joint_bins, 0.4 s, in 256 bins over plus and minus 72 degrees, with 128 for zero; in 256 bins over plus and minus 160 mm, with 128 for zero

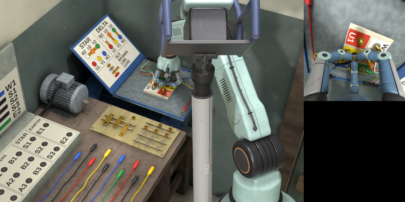R joints -3 34 81 0 54 -28, 556 33 24, 0 1 -100, 86 52 1, 11, tips 0 -14 132, 11 7 132, -13 7 132. Torso joints 166. Base. Camera -847 685 1344, 68 -28 -67, -37 -93 2

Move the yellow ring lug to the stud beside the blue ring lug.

128 128 128 128 128 128 15 128 128 128 130 129 129 127 128 129 128 128 128 128
